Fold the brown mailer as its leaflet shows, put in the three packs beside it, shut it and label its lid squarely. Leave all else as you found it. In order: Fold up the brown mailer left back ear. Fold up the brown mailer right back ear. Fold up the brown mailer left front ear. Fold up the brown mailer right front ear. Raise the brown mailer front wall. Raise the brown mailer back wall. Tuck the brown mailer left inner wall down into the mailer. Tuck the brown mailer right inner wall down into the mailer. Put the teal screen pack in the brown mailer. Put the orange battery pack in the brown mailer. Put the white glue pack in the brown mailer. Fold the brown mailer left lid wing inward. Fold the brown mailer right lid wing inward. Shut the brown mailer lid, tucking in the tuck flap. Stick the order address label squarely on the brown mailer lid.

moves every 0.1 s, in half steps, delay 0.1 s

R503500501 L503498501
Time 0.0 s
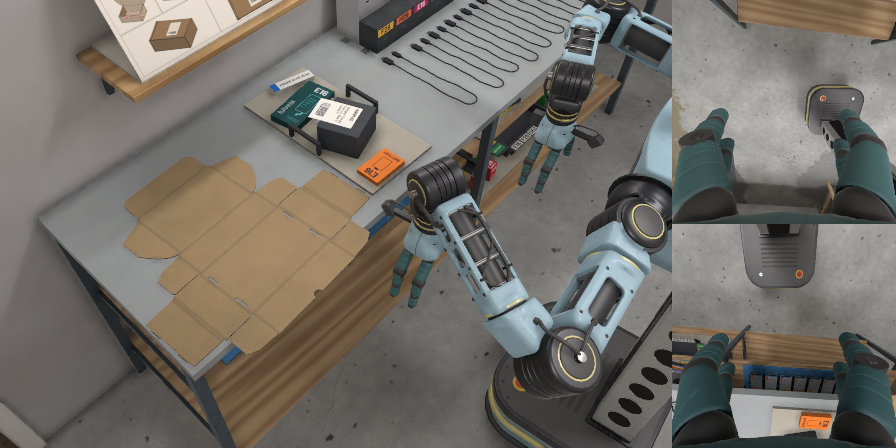C552 R600745479500600500440500420112t519434631i519566631m481566631r481434631e634701546 L531731402500600500560500580112t519566631i519434631m481434631r481566631e572709347

B501502500
B502506500
B504513499
B506520499
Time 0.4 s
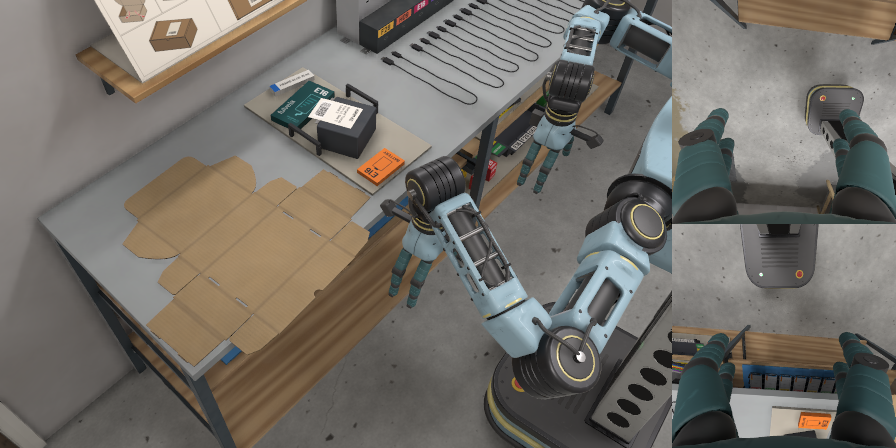C552 R599745478500600500440500420112t519434631i519566631m481566631r481434631e633701546 L530730402500600500560500580112t519566631i519434631m481434631r481566631e571709347

B508527499
B510533499
L501500497 B512538498
B514543497
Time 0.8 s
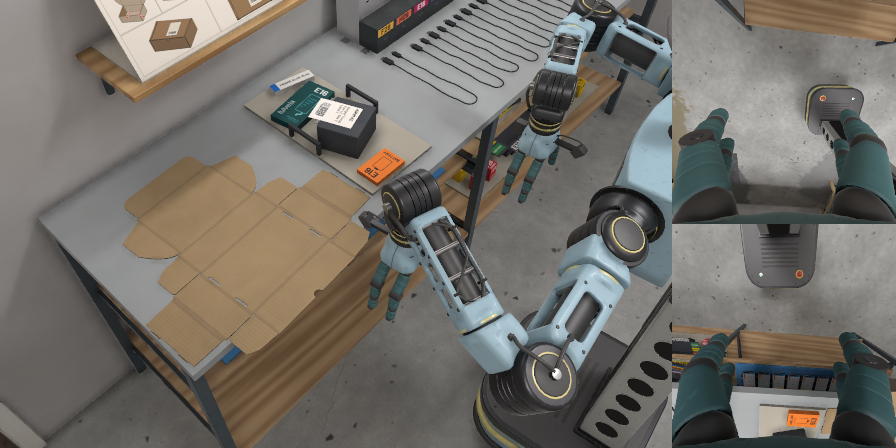C552 R587745470500600500439500421112t519434631i519566631m481566631r481434631e621701537 L518730394500600500561500579112t519566631i519434631m481434631r481566631e559709338

R502498499 B515548497
B516553497
B517557498
B519560497
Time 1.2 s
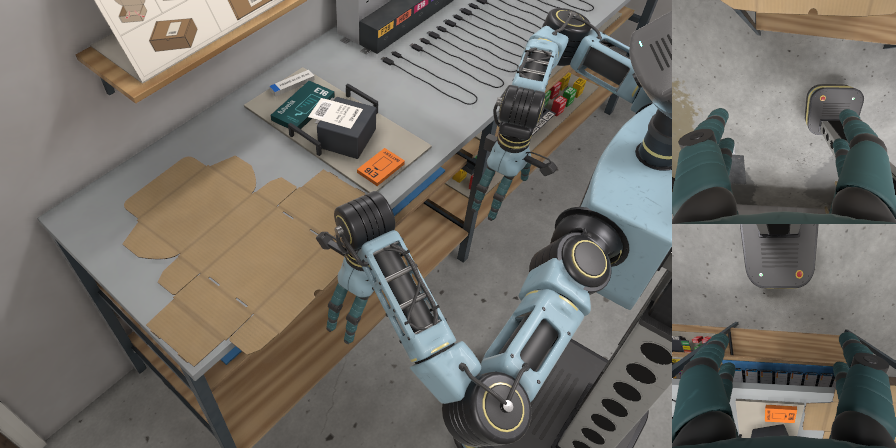C552 R569745457500600500439500421112t519434631i519566631m481566631r481434631e603701524 L499730382500600500561500579112t519566631i519434631m481434631r481566631e540709326

R502500499 B520563497
B520564497
B520565497
B520566497
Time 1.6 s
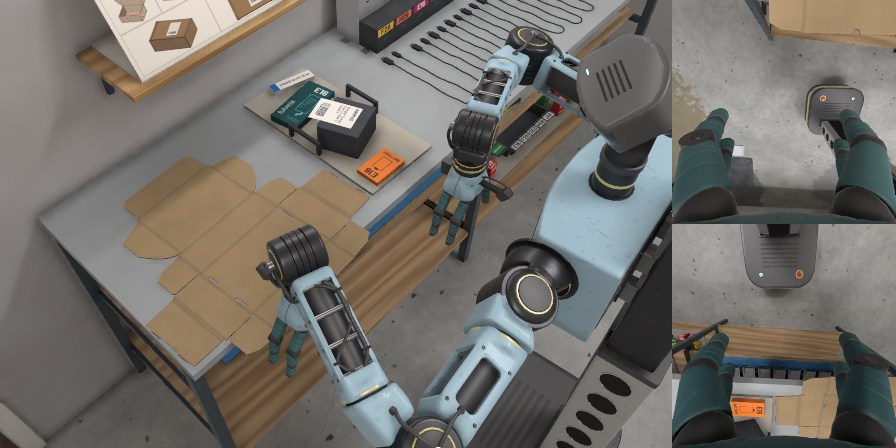C552 R547745442500600500438500422112t519434631i519566631m481566631r481434631e582701509 L476731367500600500562500578112t519566631i519434631m481434631r481566631e516709311

B521566497
B520565497
B520564496
B519562496
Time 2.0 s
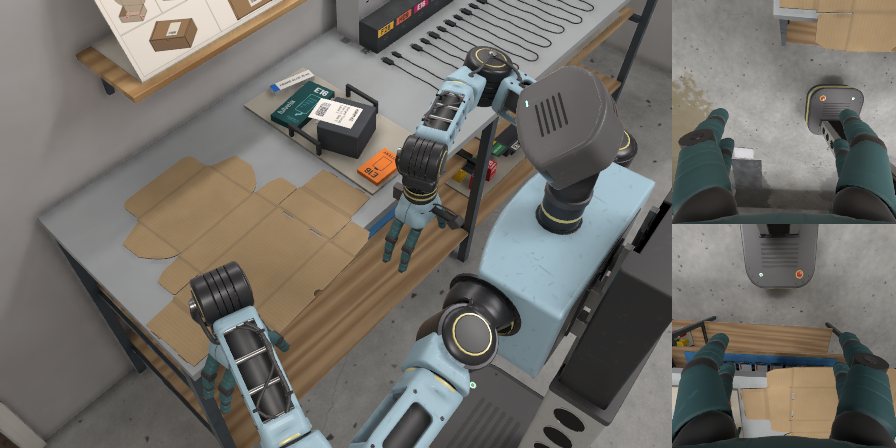C552 R523745426500600500437500422112t519434631i519566631m481566631r481434631e559701493 L452731352500600500563500578112t519566631i519434631m481434631r481566631e492709296

B519558497
B517554498
B516551498
B514547498
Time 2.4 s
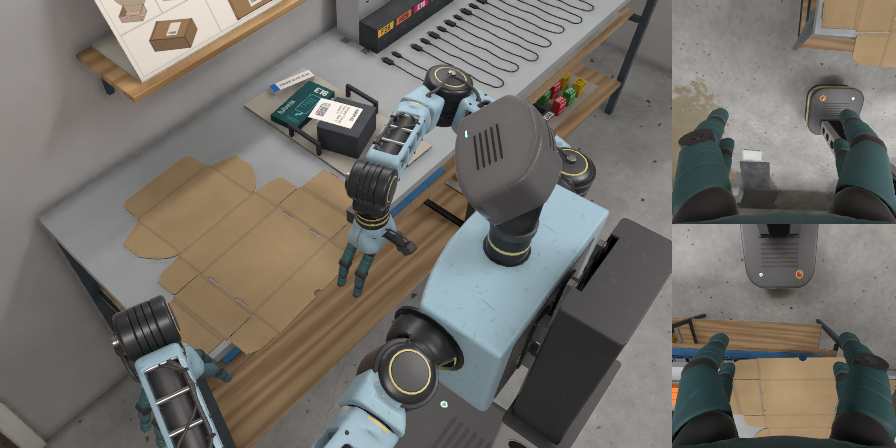C552 R504745413500600500437500423112t519434631i519566631m481566631r481434631e540701480 L432731340500600500563500577112t519566631i519434631m481434631r481566631e471709283

B513541498
B511535498
B509529498
B507523499
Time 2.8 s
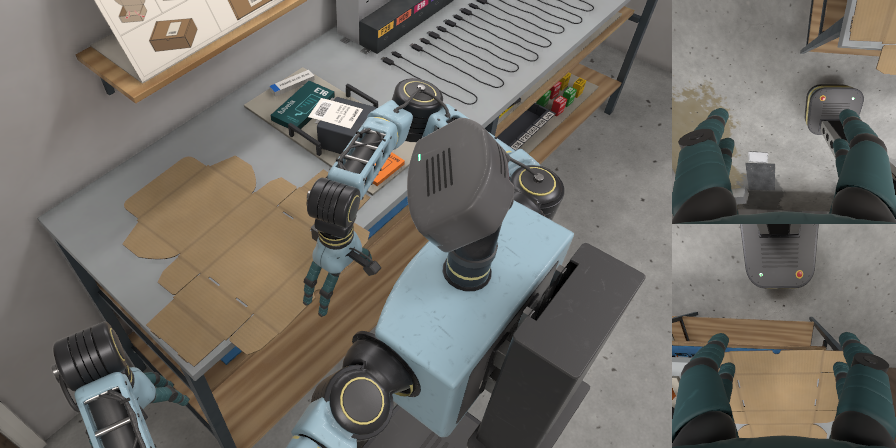C552 R491745405500600500436500423112t519434631i519566631m481566631r481434631e530701473 L419731332501600500564500577112t519566631i519434631m481434631r481566631e459709276

B505517499
B503510500
hold
hold
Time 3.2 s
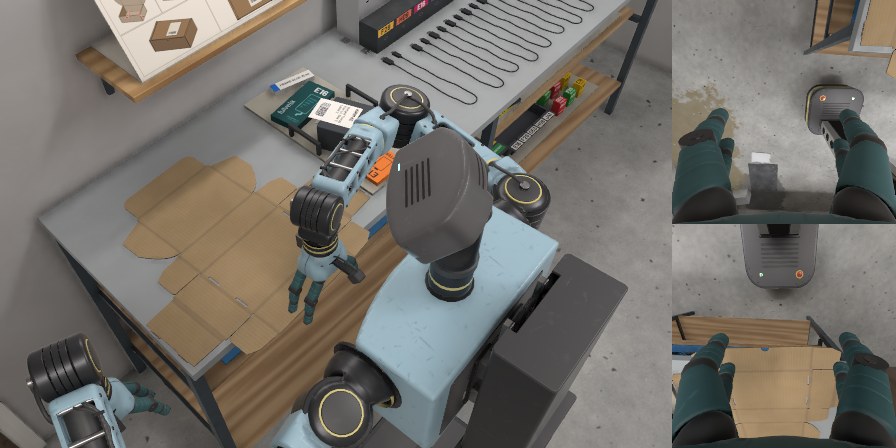C552 R486745402500600500436500423112t519434631i519566631m481566631r481434631e523701469 L414731329501600500564500577112t519566631i519434631m481434631r481566631e452709272

hold
hold
hold
hold
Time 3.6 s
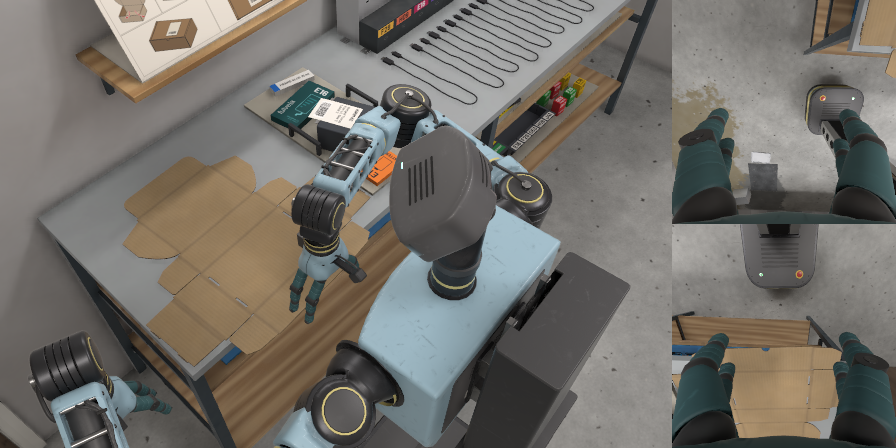C552 R487745402500600500436500423112t519434631i519566631m481566631r481434631e523701468 L414731329500600500564500577112t519566631i519434631m481434631r481566631e453709272

hold
hold
hold
hold
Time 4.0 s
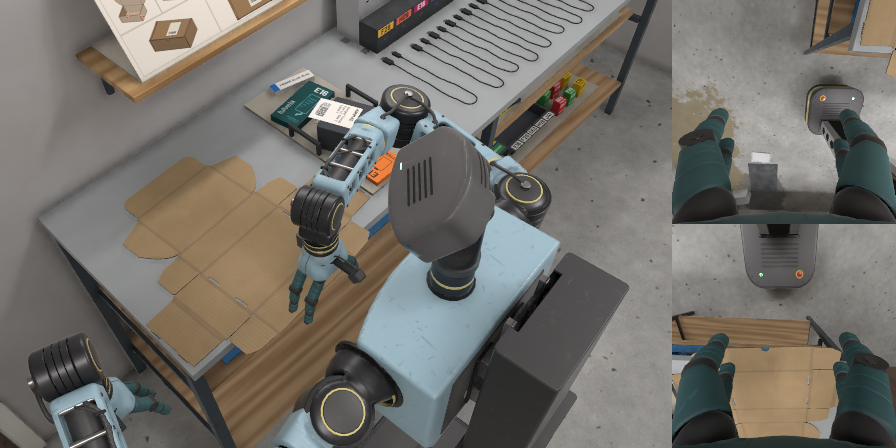C552 R487745402500600500436500423112t519434631i519566631m481566631r481434631e523701468 L414731329500600500564500577112t519566631i519434631m481434631r481566631e453709272

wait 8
L501500502
L499502507503498503500
L493508516507498506500
L489512522512496508500
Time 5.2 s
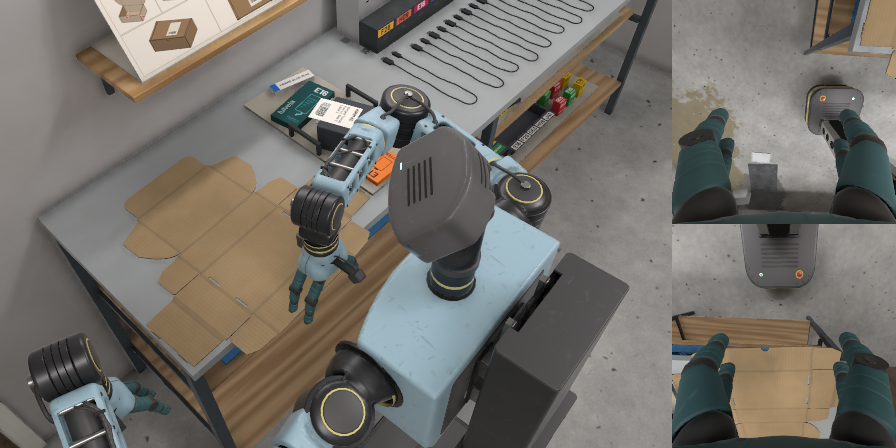C552 R486745402500600500436500423112t519434631i519566631m481566631r481434631e523701468 L413731330500600501564499577112t519566631i519434631m481434631r481566631e453709272

L484516530514494509500
Re498500501 L479518539520494512500e498514501
L474520549523492514500e496518506
L470520559528492517500e496522506
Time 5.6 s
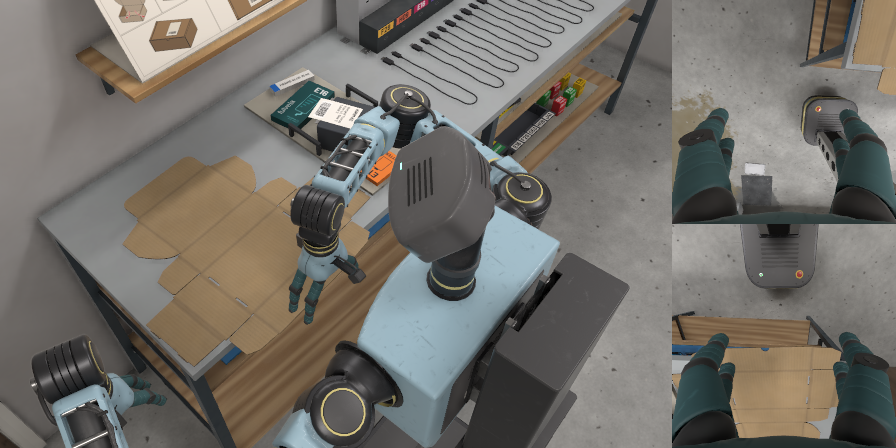C552 R487745402500600500436500423112t519434631i519566631m481566631r481434631e523701468 L410734335494599510561496579112t519566631i519434631m481434631r481566631e453710272

L469522568532492520500e498522505
L467520578537494522500e498524505
L467516589541494522500e499526503
L468510597548496522500e498528505
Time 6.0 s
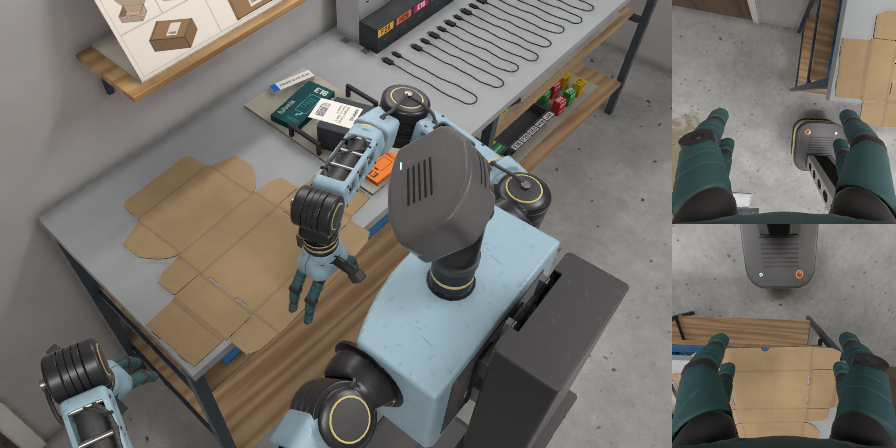C552 R486745402500600500436500423112t519434631i519566631m481566631r481434631e523701468 L404738348483595527559488580112t519566631i519434631m481434631r481566631e452714273

L471502606553496524500e497530508
L478494617555500525500e494534511
L488484627560502526500e491536514
L502472635565506523500e488538520
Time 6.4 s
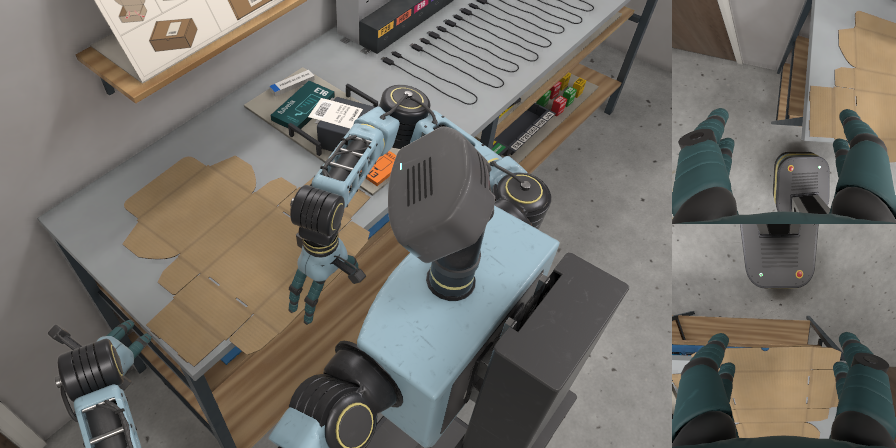C552 R486745402500600500436500423112t519434631i519566631m481566631r481434631e523701468 L398738367471580553560472575112t519566631i519434631m481434631r481566631e450718275

L517458640569512522500e486538523
L535444641573518520500e483538526
L556430639575524522500e480534530
L572414633577528525500e477534535
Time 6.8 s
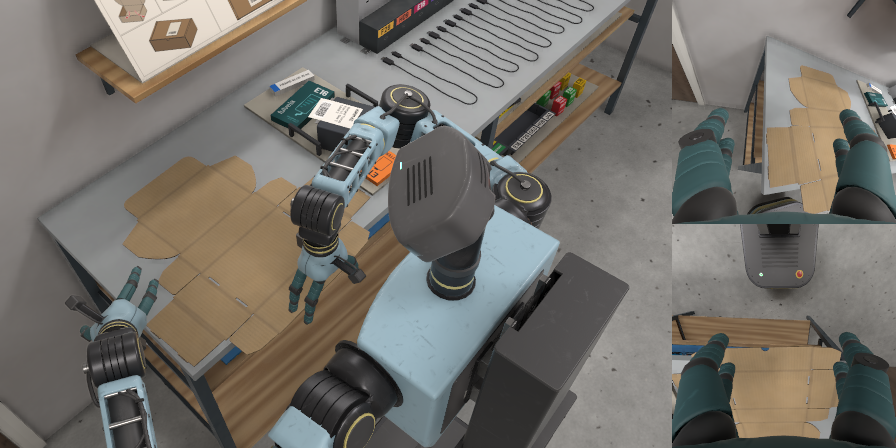C552 R487745402500600500436500423112t519434631i519566631m481566631r481434631e523701468 L401731391467549581569454556112t519566631i519434631m481434631r481566631e447723279

L585396621575534541500e473524539
L588376601568538578500e469512540
L584372570555536620500e470494533
L581384541539530652500
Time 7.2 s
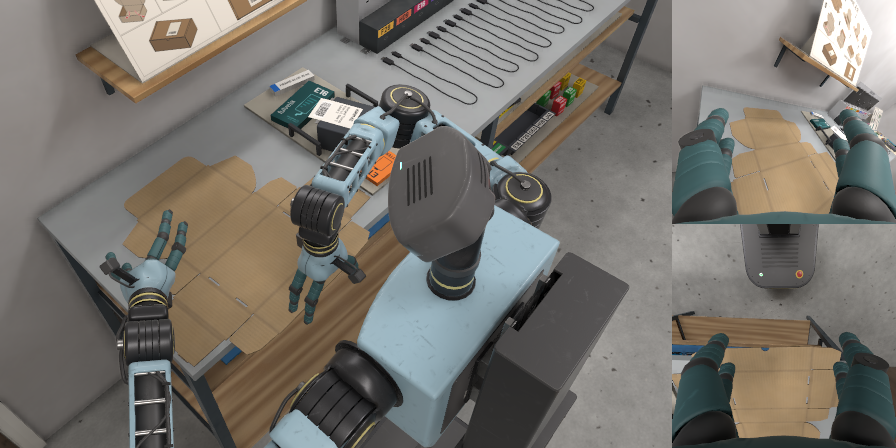C552 R487745402500600500436500423112t519434631i519566631m481566631r481434631e523701468 L412715410476510596586456526112t519566631i519434631m481434631r481566631e443726284

L582412521526522668500
L588442510518520674500e482468514
L599472506512524676500e483466511
L611504499507534667500
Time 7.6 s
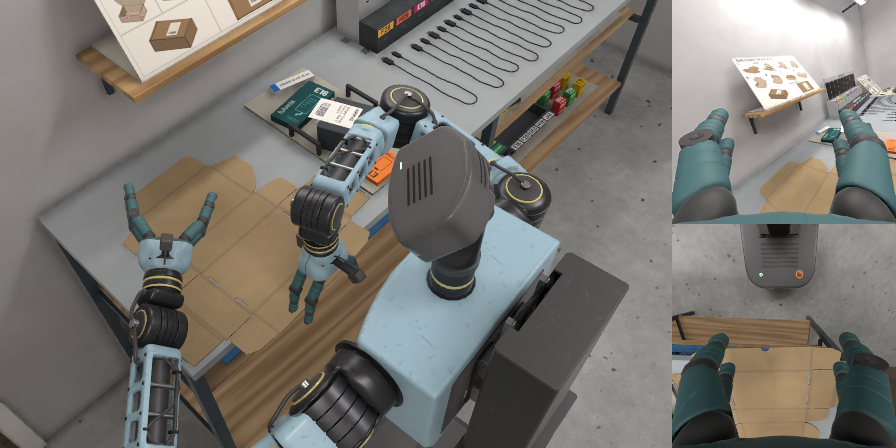C552 R486745402500600500436500423112t519434631i519566631m481566631r481434631e523701468 L428697416503476597585553510112t519566631i519434631m481434631r481566631e439721288

L614528489498546645500
L603542478487550613500e488452507
L586546468477550582500e491452504
L568548460470544564500e494456500
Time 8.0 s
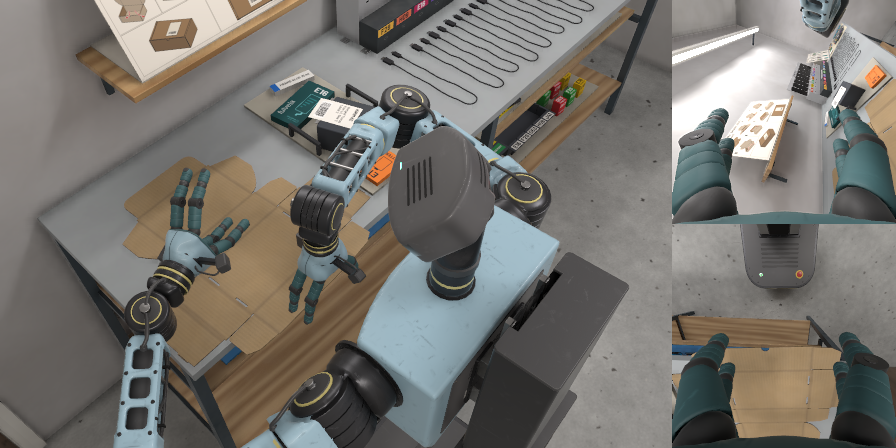C552 R486745402500600500436500423112t519434631i519566631m481566631r481434631e523701468 L447701414541496591520598496112t519566631i519434631m481434631r481566631e437714289

L551550454465538553500e496462500
L531554449461532548500e497466499
Re502498499 L515554447460526544500e501466497
L501552444460520540500e506470498
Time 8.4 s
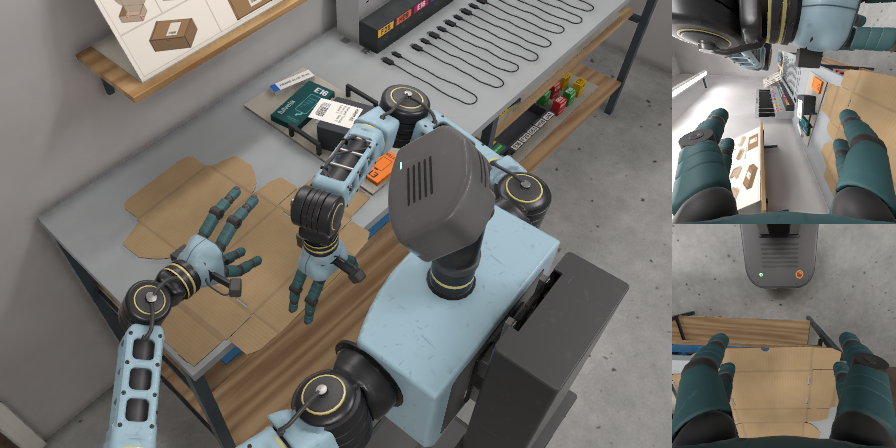C552 R487745402500600500436500423112t519434631i519566631m481566631r481434631e523701468 L455711405556528578486596476112t519566631i519434631m481434631r481566631e437707288

L490548444459516538500e505474496
L481542443460510535500e506478493
L476538445463506532500e507480495
L473532448467504530500e506484493
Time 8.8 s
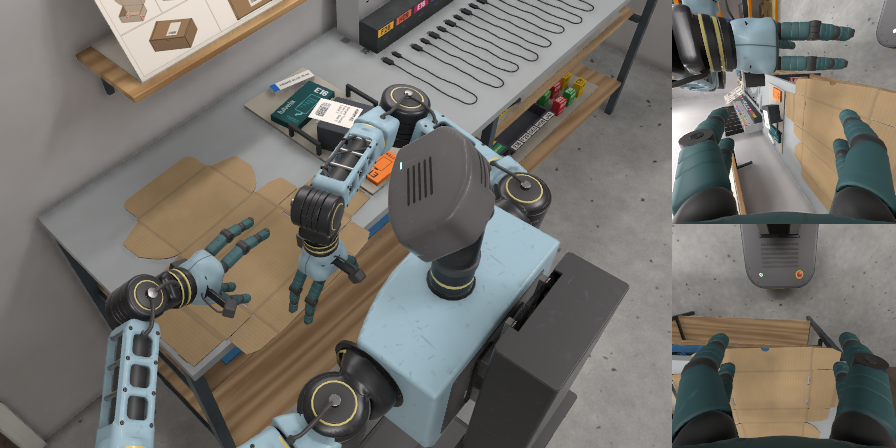C552 R487745402500600500436500423112t519434631i519566631m481566631r481434631e523701468 L454719397554553565466585459112t519566631i519434631m481434631r481566631e438704287

L474526450470502527500e506486498
L473520455473500524500e505488496
L475516460475498519500e505490496
L478512468479496517500e503492497
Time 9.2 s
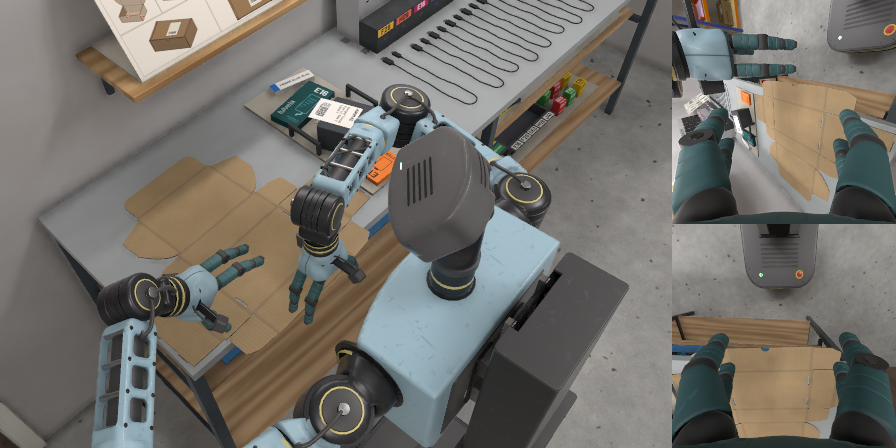C552 R487745402500600500436500423112t519434631i519566631m481566631r481434631e523701468 L449725387545572553453570446112t519566631i519434631m481434631r481566631e439702285

L483510474484496513500e504490499
L488506481487498512500e501494497
L493504488
L497500493495500504500
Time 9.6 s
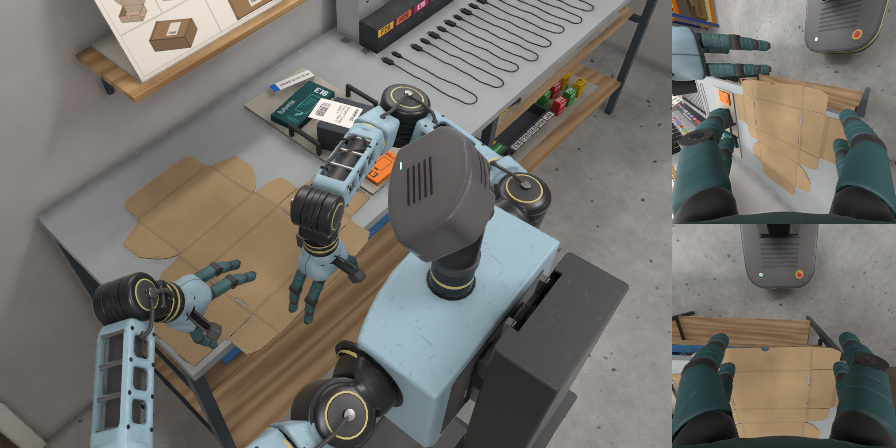C552 R486745402500600500436500423112t519434631i519566631m481566631r481434631e523701468 L445727382537581545448559438112t519566631i519434631m481434631r481566631e440701285

hold
hold
hold
hold
hold
